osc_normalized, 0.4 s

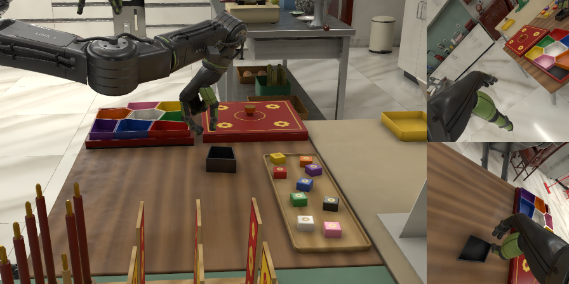R 499 -361 86, 18 -19 -96, -68 68 -26, 16, tips 15 31 124, 24 62 126, 7 62 125, -10 40 66, -22 39 59. L 499 274 275, 1 0 -100, -82 57 0, 96, tips 15 12 123, 21 -106 124, 4 -106 125, -13 -107 122, -28 -104 102. Base. Camera -78 -1327 495, 49 79 -37, 85 -53 -1

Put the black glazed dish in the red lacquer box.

[-0.026, -0.131, -0.089, 0.005, 0.005, 0.124, 0.66, 0.000, 0.000, 0.000, 0.000, 0.000, 0.000, 0.000, 0.000, 0.000, 0.000, 0.000, 0.000, 0.000, 0.000, 0.000, 0.000, 0.000, 0.000, 0.000, 0.000, 0.000, -1.00, 0.000, 0.000, 0.000, 0.000, 0.000, 0.000, 0.000, 0.000, 0.000, 0.000, 0.000, 0.000, 0.000, 0.000, 0.000, 0.000, 0.000, 0.000]
